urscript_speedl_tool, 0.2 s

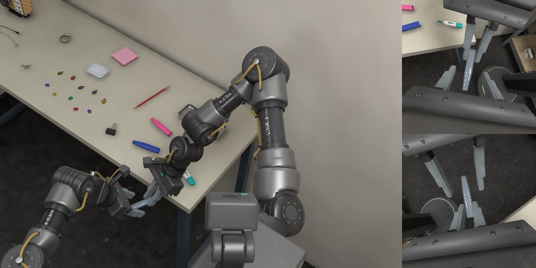R -82 1357 848, -49 83 -26, -47 0 88, 18. L -124 1352 824, 53 80 28, 47 0 -88, 60. Camera 2280, 4 78 63, 100 -5 0

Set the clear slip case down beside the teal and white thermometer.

speedl(in_tool([-0.073, 0.059, -0.036, -0.19, 0.00, 0.28]), a=5) # right
rq_move(254) # right
speedl(in_tool([-0.049, -0.004, -0.195, 0.00, 0.00, 0.00]), a=5) # left
rq_move(116) # left
